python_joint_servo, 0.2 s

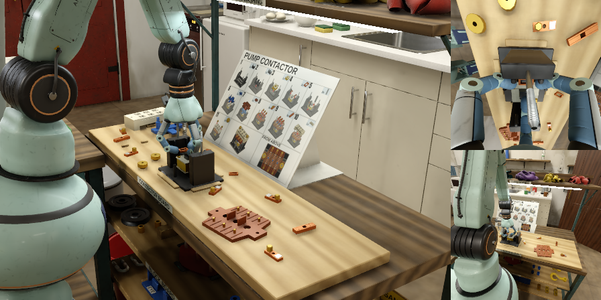R joints -9 15 136 -8 21 44, 321 46 82, 3 -3 -100, 89 -46 4, 33, tips 0 -25 133, 22 12 133, -21 12 132. Torso joints 283. Base. Camera -238 -1069 589, 48 79 -37, 86 -52 0
arm.servo_j([-0.157, 0.265, 2.369, -0.146, 0.360, 0.775])
arm.gripper.move(0.033)
arm.move_thumb(0.000, -0.025, 0.133)
arm.move_index(0.022, 0.012, 0.133)
arm.move_middle(-0.021, 0.012, 0.132)
torso.move(0.283)
base.move(0.000, 0.000, 0.000)

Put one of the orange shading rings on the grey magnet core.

arm.servo_j([-0.151, 0.231, 2.367, -0.110, 0.394, 0.742])
arm.move_thumb(0.000, -0.025, 0.132)
arm.move_index(0.021, 0.012, 0.132)
